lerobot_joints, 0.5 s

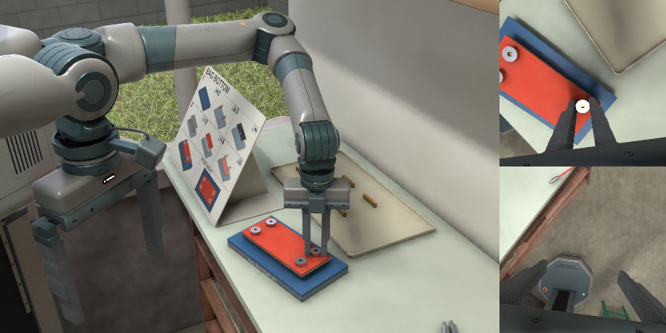R joints 119 30 -102 113 -66 84 -101, 512 -103 352, 0 0 -100, 0 -100 0, 128. L joints 84 64 -104 111 80 -72 167, 524 397 59, 0 0 -100, 88 48 0, 23. Torso joints 742. Camera 969 -434 809, -51 70 -50, 82 56 -5
{"right_j1.pos": 118.6, "right_j2.pos": 30.2, "right_j3.pos": -101.9, "right_j4.pos": 112.8, "right_j5.pos": -66.2, "right_j6.pos": 83.7, "right_j7.pos": -101.2, "right_grip.pos": 100, "left_j1.pos": 83.6, "left_j2.pos": 64.4, "left_j3.pos": -103.9, "left_j4.pos": 110.5, "left_j5.pos": 80.1, "left_j6.pos": -72.5, "left_j7.pos": 166.5, "left_grip.pos": 18, "t1.pos": 742.0}

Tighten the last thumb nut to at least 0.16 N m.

{"right_j1.pos": 119.0, "right_j2.pos": 30.2, "right_j3.pos": -101.7, "right_j4.pos": 112.8, "right_j5.pos": -65.8, "right_j6.pos": 83.9, "right_j7.pos": -101.2, "right_grip.pos": 100, "left_j1.pos": 85.8, "left_j2.pos": 65.0, "left_j3.pos": -106.2, "left_j4.pos": 111.6, "left_j5.pos": 80.5, "left_j6.pos": -71.9, "left_j7.pos": 119.9, "left_grip.pos": 0, "t1.pos": 738.7}
